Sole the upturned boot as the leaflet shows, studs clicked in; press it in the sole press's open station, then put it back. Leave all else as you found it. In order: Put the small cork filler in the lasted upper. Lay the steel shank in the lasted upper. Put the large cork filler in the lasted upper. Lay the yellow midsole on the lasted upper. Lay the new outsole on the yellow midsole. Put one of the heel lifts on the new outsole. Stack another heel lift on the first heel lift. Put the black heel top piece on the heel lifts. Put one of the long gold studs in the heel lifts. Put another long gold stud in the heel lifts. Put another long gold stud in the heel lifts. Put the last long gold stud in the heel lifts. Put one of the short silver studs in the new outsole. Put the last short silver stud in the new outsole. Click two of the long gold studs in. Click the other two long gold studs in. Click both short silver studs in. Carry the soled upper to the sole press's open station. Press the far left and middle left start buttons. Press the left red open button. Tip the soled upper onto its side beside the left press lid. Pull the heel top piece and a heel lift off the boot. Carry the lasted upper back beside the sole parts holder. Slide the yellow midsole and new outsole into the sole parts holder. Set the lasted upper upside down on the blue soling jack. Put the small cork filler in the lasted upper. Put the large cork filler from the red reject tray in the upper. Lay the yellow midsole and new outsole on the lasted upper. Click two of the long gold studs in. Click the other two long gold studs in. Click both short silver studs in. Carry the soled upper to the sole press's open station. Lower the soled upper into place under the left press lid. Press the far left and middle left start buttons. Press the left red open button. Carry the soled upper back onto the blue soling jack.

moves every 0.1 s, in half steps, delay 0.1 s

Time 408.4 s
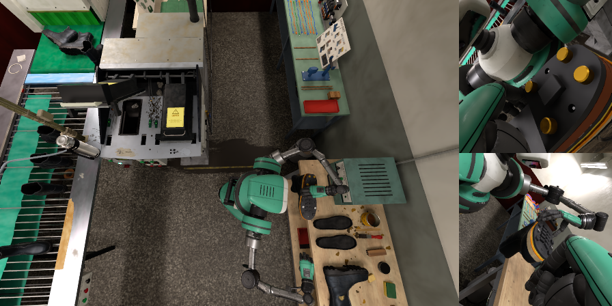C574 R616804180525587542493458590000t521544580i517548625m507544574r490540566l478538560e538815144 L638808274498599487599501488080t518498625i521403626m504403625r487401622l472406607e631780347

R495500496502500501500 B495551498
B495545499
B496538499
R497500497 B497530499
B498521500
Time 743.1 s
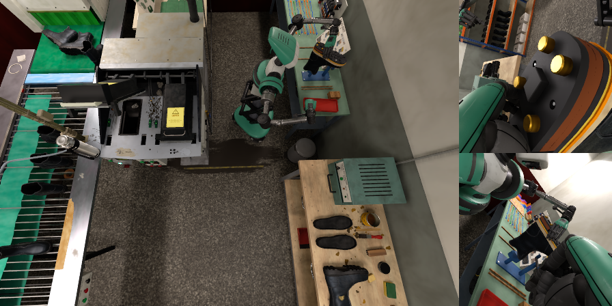C574 R649802433527587541499457590000t521544580i517548624m506544574r490540566l478539560e570814403 L714816569536590474556502583081t517499625i522403625m505402626r489400621l473408608e652805644

L522498532501474498500
L522496530501474498500
L522496530500474500500
L522494532498474499500
L522496532499474497500
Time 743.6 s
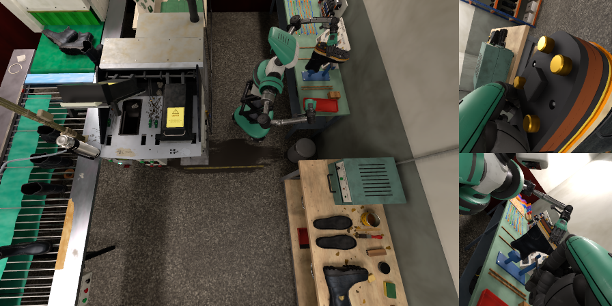C574 R649802433527587541499457590000t521544580i517548624m506544574r490540566l478539560e570814403 L722818577541590483535502594081t517499625i522403625m505402626r489400621l473408608e649809646

L522496532501474498500
L522496530501474498500
L522494530501474498500
L520496530501476498500
L519494527498478499500
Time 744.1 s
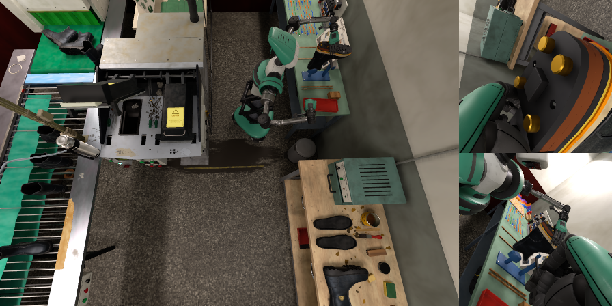C574 R649802434527587541499457590000t521544580i517548624m506544574r490540566l478539560e570814403 L729820586544589493512502599081t517499625i522403625m505402626r489400621l473408608e647811647

L515494523498480499500
L507490514501488498500
hold
hold
L493488497
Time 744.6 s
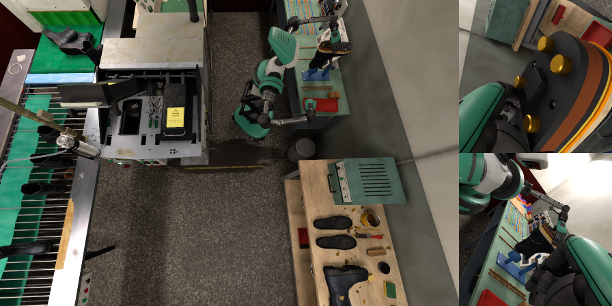C574 R649802434527587541499457590000t521544580i517548624m506544574r490540566l478539560e570814403 L733821590545589497501502600081t517499625i522403625m505402626r489400621l473408608e646813648

hold
hold
L494500498498500499500
L493510497
L493518497498500499500
